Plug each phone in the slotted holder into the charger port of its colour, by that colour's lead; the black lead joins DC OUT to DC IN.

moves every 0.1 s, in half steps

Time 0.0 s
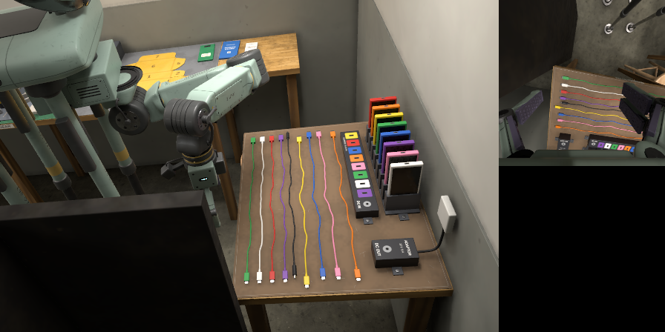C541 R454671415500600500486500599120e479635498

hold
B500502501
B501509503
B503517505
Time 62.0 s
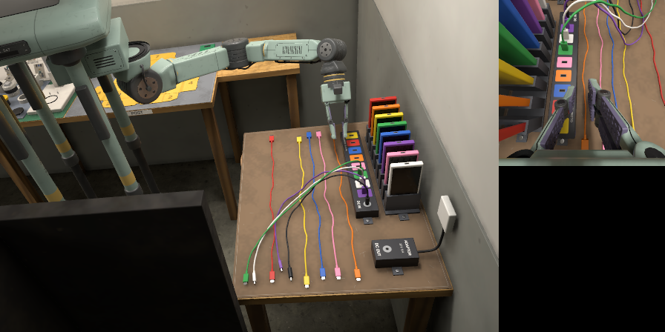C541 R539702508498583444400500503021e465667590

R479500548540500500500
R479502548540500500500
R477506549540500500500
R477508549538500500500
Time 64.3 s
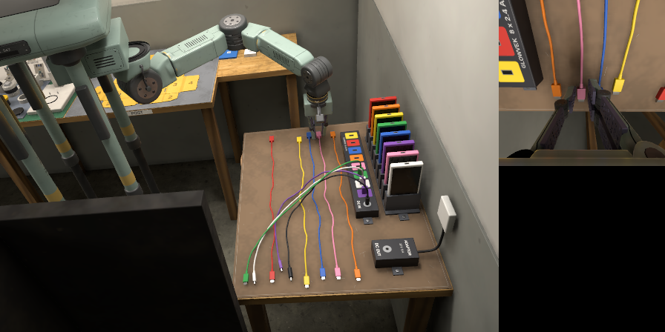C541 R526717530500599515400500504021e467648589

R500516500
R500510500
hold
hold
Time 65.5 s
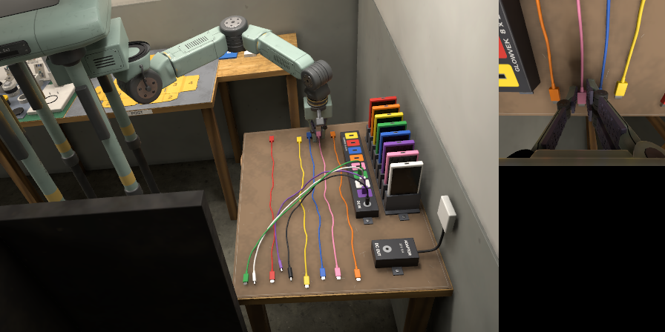C541 R526719530500599514400500504015e467649589

hold
hold
R501478494490500499500
R503458486476500500500
R508450477466500502500
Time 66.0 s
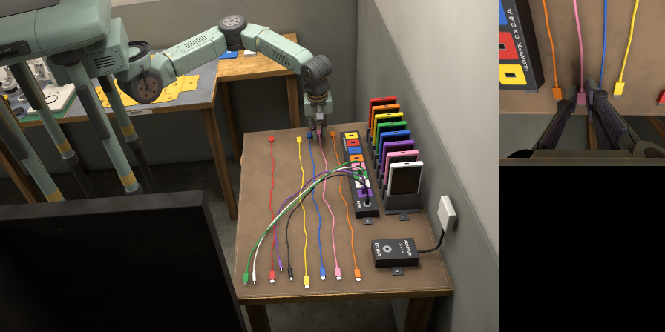C541 R527715528501600507400500504015e465649591

R511458469462502502500
R516468462460500502500
R520476458460500502500
R522482458460500502500
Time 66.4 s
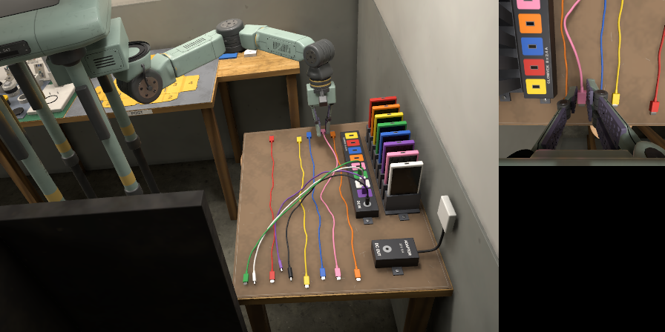C541 R530708521499598479400500504015e463654594

R522484456460500500500
R522484456460500500500
R522484456458500500500
R522484456458500502500
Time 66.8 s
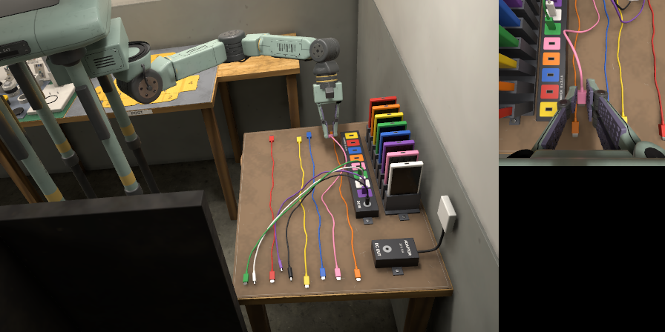C541 R534704512498588452400500505015e463663594

R522484456460500502500
R522484456462500502500
R520484456460500502500
R522486456458500500500
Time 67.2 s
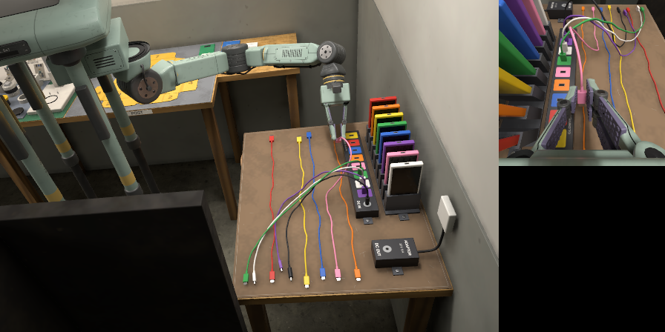C541 R539701502496570429400500505015e464674590

R522488458460500500500
R524490457460500502500
R524494459460498502500
R526506459460498502500
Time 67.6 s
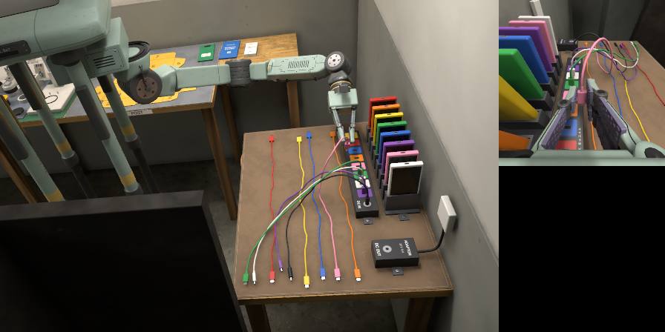C541 R544698493496546411400500505015e465685583

R528516463462500502500
R525524469470500501500
R520528476478498500500
R513524487488498499500
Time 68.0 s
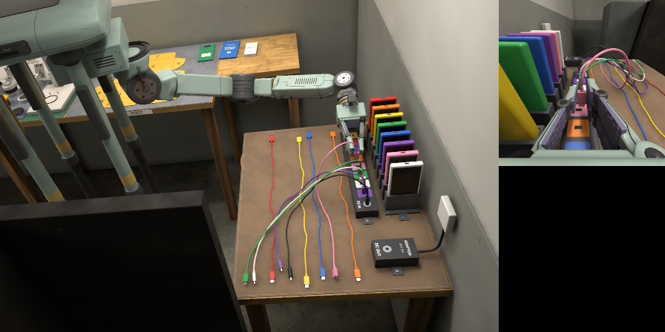C541 R549703486495525403400500505015e466693574

R507518493
R502510498
hold
hold
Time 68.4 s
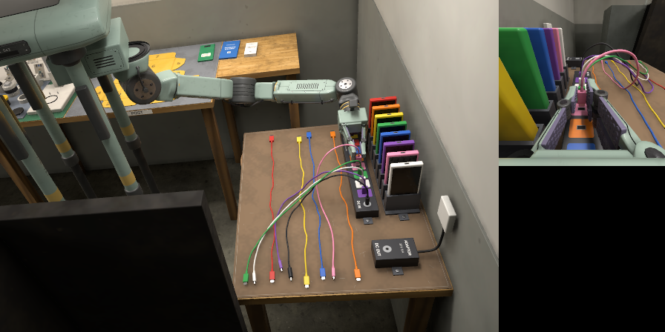C541 R550705486496523403400500504015e466695572

hold
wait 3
R502502500
R502504500
R502506502498500500500
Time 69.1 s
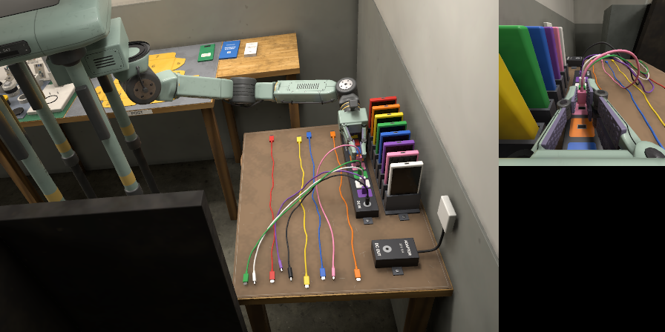C541 R550706486496523403400500505015e466694572

R500508502
R500508500
R500508498
R500508500502500500500
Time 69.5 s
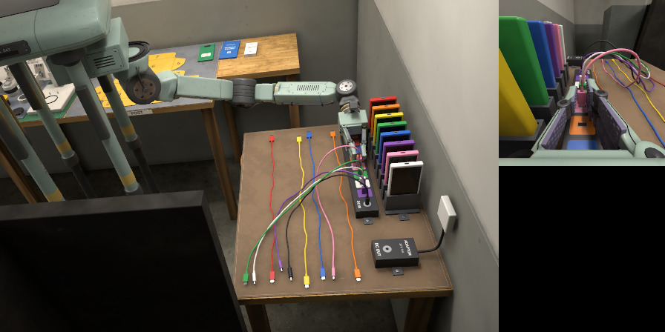C541 R550707486496522403400500504015e466695571

R500510502506500501500
R500512504510500501500
R500516502512500501500
R500518502512500499500
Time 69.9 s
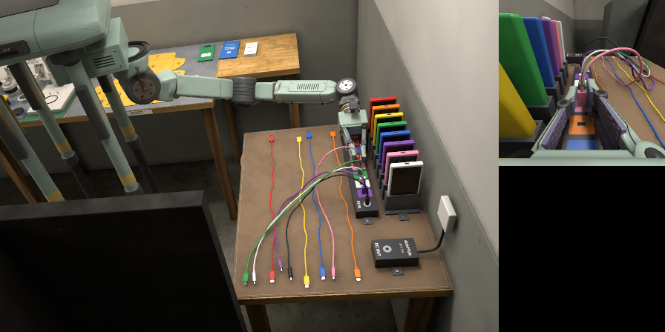C541 R550708485495526404400500505015e466694571

R500524504
R502528504
R502530502504500502500
R502530500
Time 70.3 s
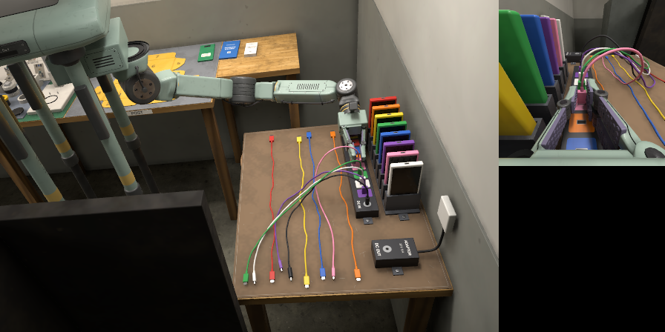C541 R550709486495526404400501505015e466694571

R502530500
hold
hold
R502512500506500501510
R502504500506500501506
